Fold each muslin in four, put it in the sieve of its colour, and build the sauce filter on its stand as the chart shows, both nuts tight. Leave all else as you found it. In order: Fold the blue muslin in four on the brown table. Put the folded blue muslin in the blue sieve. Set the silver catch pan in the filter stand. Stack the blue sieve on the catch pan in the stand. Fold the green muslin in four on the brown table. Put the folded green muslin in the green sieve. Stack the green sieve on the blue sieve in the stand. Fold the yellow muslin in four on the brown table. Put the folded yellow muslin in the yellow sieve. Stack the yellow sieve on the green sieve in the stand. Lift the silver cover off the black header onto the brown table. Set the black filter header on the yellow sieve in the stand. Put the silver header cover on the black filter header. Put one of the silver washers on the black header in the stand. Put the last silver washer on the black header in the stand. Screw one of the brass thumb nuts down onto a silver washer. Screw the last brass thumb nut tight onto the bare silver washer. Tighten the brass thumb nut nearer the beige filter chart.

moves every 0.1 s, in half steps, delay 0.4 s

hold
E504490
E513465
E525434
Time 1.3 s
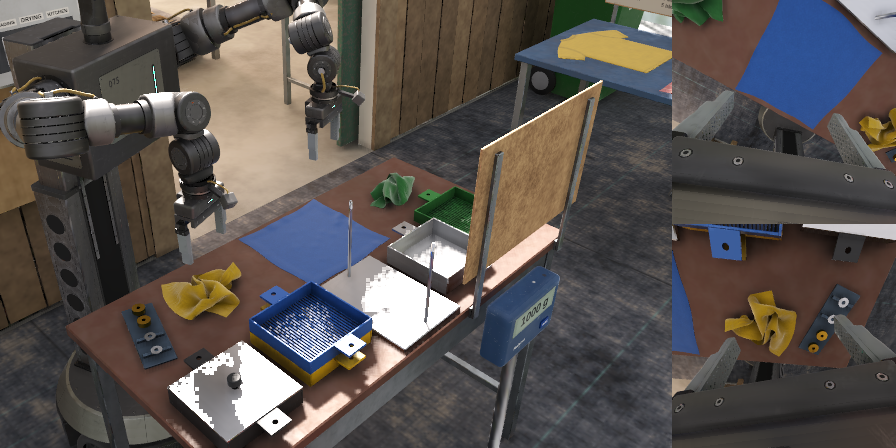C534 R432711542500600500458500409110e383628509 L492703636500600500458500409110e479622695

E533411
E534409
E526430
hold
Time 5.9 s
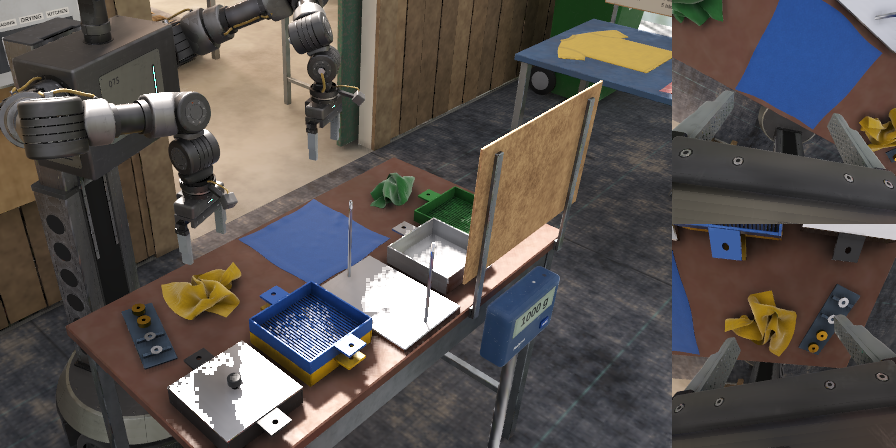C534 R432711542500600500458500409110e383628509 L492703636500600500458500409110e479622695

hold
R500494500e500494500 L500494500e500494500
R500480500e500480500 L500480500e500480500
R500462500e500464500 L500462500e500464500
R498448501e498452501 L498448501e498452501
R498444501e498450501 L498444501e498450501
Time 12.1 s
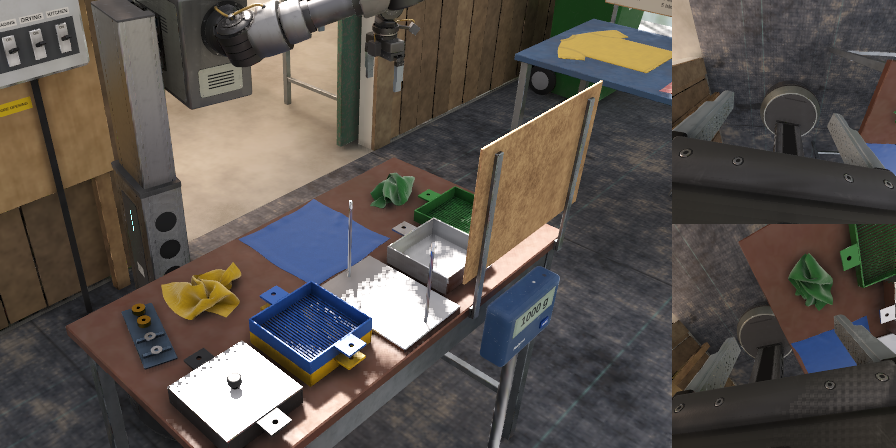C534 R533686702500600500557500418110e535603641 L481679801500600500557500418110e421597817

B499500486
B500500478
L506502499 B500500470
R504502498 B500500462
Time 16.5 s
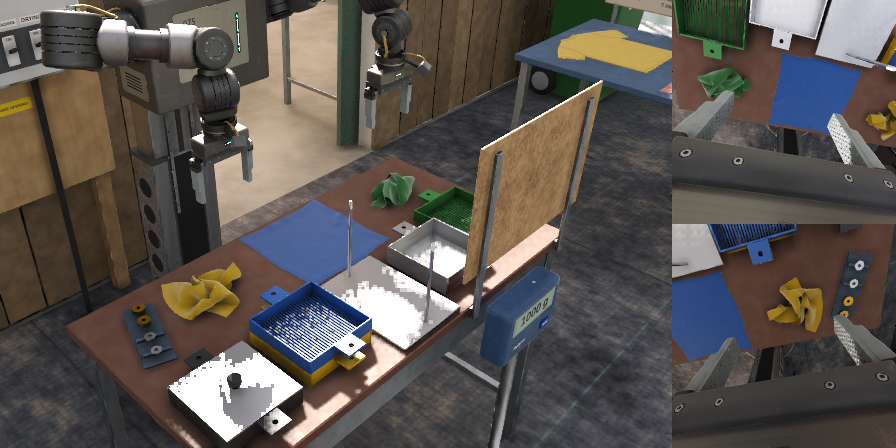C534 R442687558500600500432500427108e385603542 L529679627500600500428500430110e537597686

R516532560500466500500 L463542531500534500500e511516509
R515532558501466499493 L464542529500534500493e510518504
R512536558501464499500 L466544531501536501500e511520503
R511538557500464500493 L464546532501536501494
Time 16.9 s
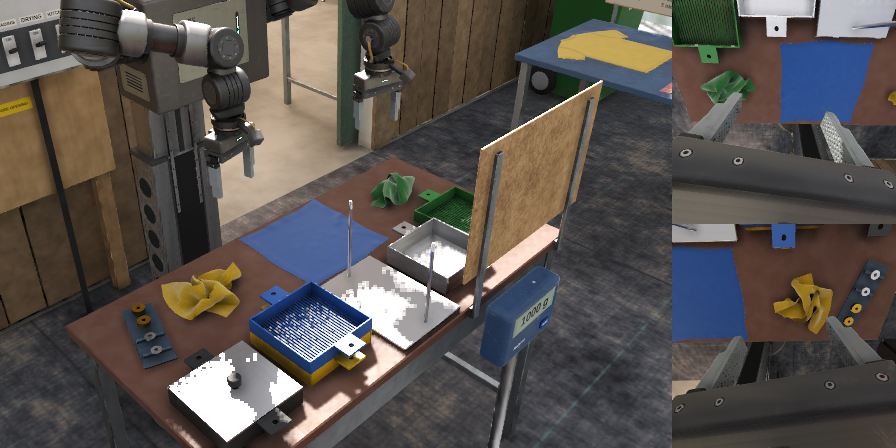C534 R446691569500600500449500414087e393598545 L522685632500600500415500447087e537595688

R509540555500464500500 L464548532500536500500
R508542554500466500493 L466550531500536500493
R506544552500464500500 L467550529499536501500
R504546550500464500494 L466550528500534500493
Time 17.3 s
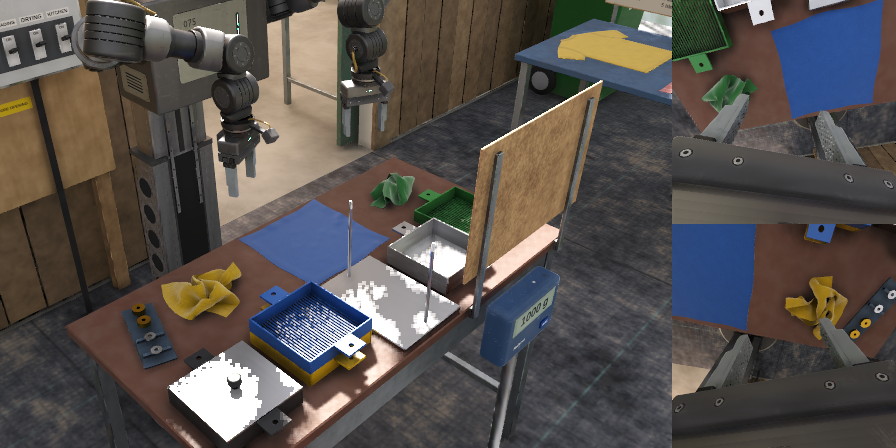C534 R448697580500600500471500404073e402601548 L515693638500600500405500469073e539599689

R502546548500464500500 L467552529500534500500
R501548547500466500493 L467554529500536500493
R499550548500466500500 L467556529500536500500e503540480
R499550545501466499493 L469556528500534500493e500540477
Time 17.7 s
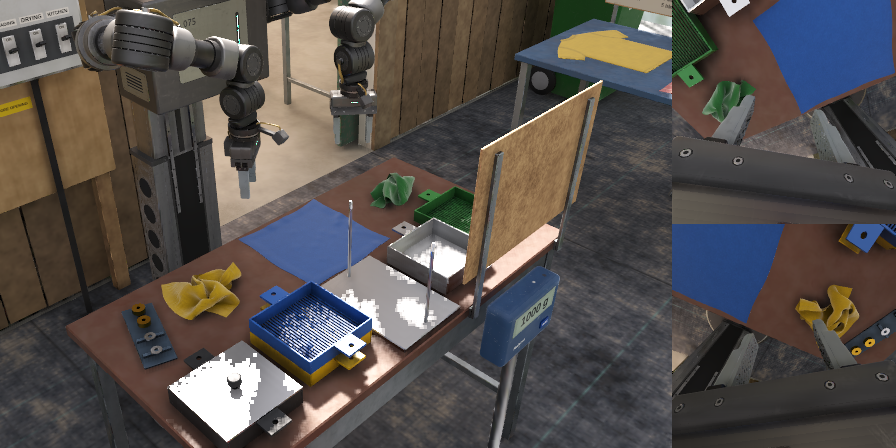C534 R450706591500600500496500400059e413606551 L509703644500600500400500493060e541604688

R498552544501464499500 L470556527500534500500e499544476
R495552541500464500493 L469558528500534500493e500550477
R494554540500464500500 L469558528500536500500
R492554538500466500500 L470560529500536500500
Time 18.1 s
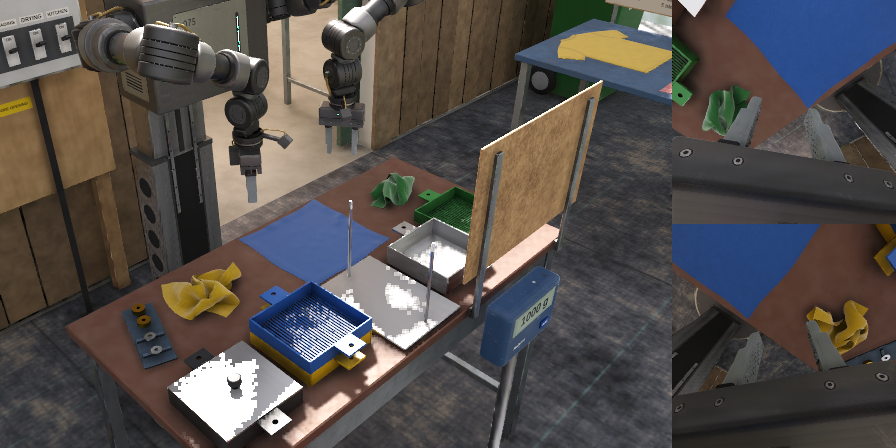C534 R450715600500600500519500402046e422614555 L502714650500600500401500517046e542612684

R492556538500470500500e535550527 L473560527500532500500
R491558537500472500500e534550529 L473564527500528500500
R488564534500474500500 L473568527500524500500
R485570534500476500497 L474572528500524500500
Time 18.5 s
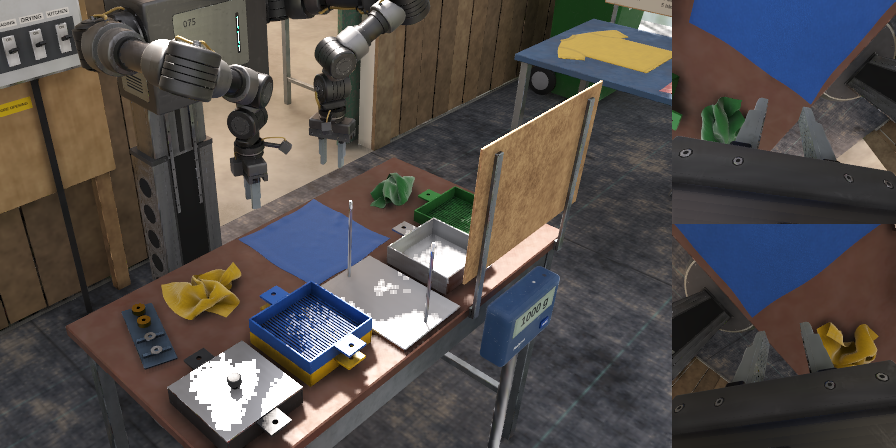C534 R449726608500600500543500410038e431623559 L496726656500600500409500540038e542622679

R485574534500476500497 L474574525500524500500
R487576532500478500497 L474574525500522500500
R487564527501482499500 L479562521500518500500e493582513
R490548518501486499500 L484544515500514500500e497564517
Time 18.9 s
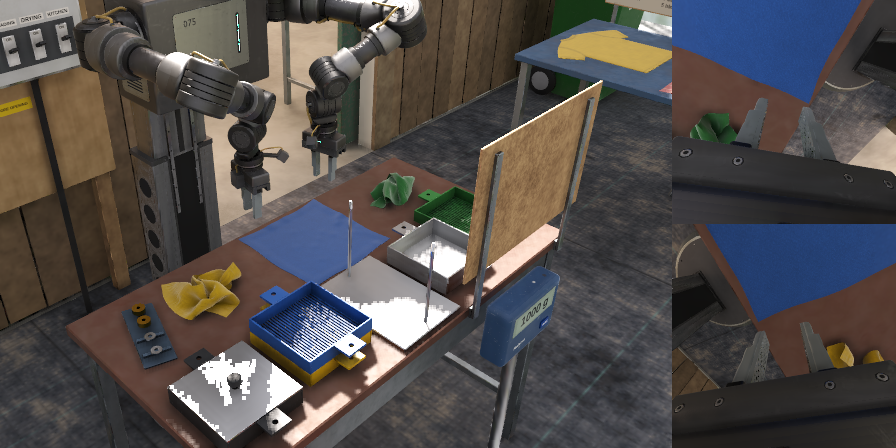C534 R447738615500600500559500420038e437634565 L491739661500600500418500557038e541635676

R494526508 L491524508
hold
hold
L500500500
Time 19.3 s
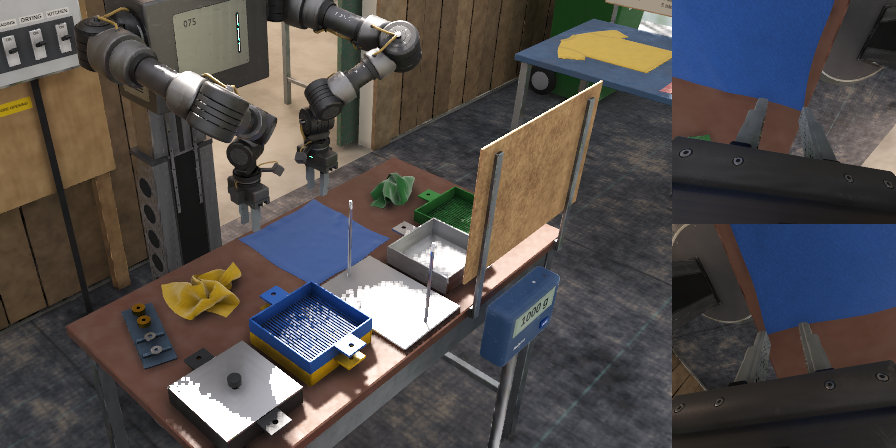C534 R445752621500600500570500429035e440648569 L486752665500600500427500568038e539651676

L500500500
R500502500 L500502500
R499506501 L499506501
R499510501 L499512501
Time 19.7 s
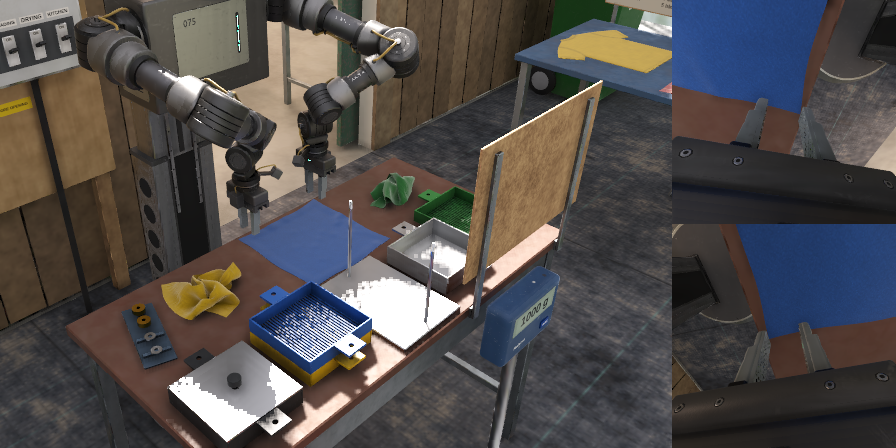C534 R444754622500600500572500430035e440651570 L486754666500600500428500570038e539656677

R499512501 L499514501
R500512500499500501500 L500512500
R499512501 L500512500
R499512501 L500512500
R497512500 L499512501
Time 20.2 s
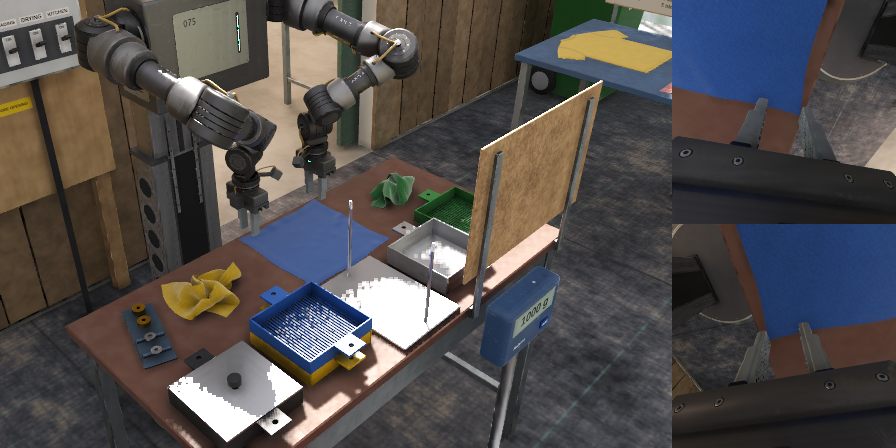C534 R444755622500600500571500430035e440652570 L485755666500600500428500570038e539657677

R499512499 L499512501
R500512500 L500512500
R500512500e492520497 L500512500
R500510500e487526496 L500510500
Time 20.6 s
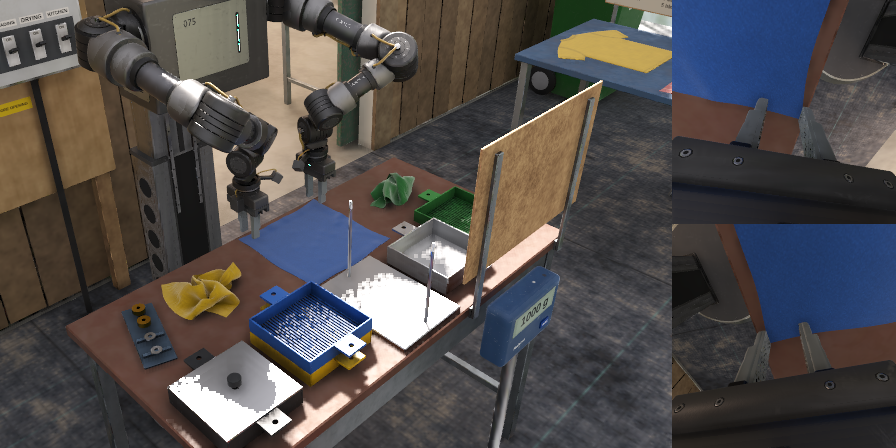C534 R444758622499600500571500430035e440655571 L485758666500600500428500570038e539659678

R500510500e487524496 L500510500
R500508500 L500510500
R499510501 L500510500
R499508501 L500508500
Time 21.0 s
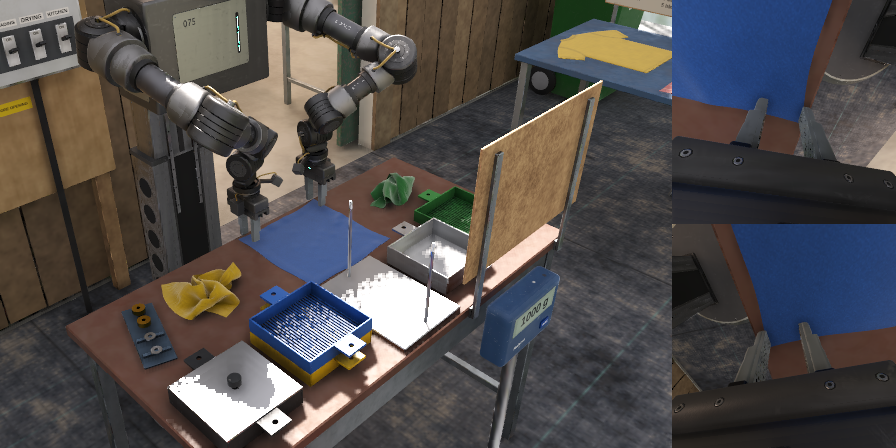C534 R444760622499600500572500430035e439657571 L485760666500600500428500570038e538661679

R500508500 L500506500
R500498500 L500500500500500500497
R500498500
hold
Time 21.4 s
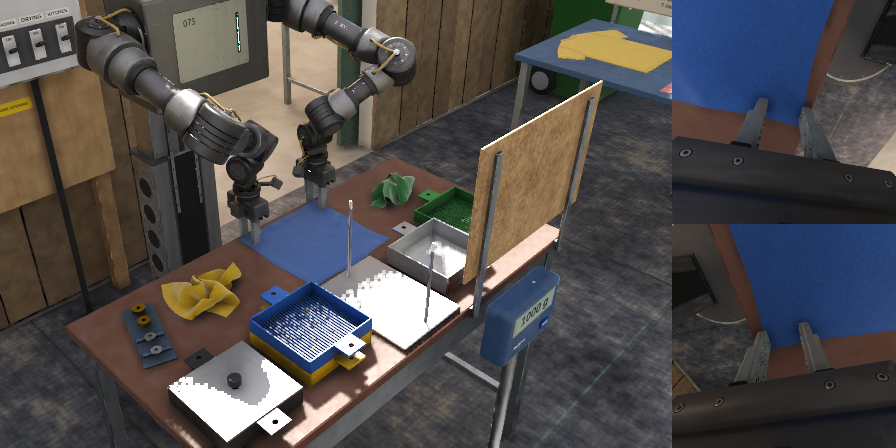C534 R444762622499600500571500430035e437661570 L485762666500600500428500570038e538663680

L500500500500500500496
hold
hold
L500502500500502500503
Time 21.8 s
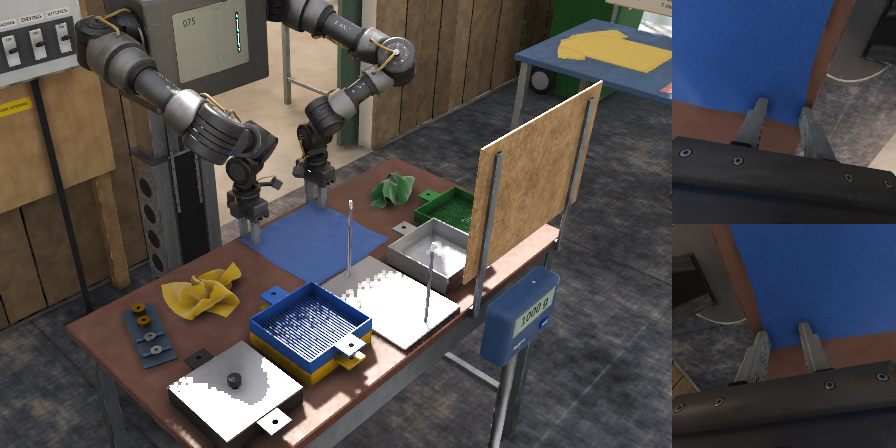C534 R444762622500600500571500430035e437661570 L485762666500600500428500570037e538663680

R500502500
R500504500 L500502500
R500506500 L500504500
hold
